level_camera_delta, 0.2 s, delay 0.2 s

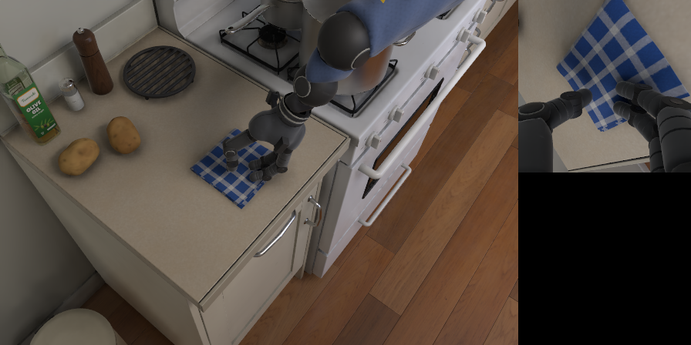R -28 826 571, -47 88 -5, 87 48 11, 30, tips 0 -28 176, 15 24 177, -15 24 177. Camera 1768, 0 83 56, 100 0 0

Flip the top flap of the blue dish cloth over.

R510502492500500500506t500500500i500505502m500506502
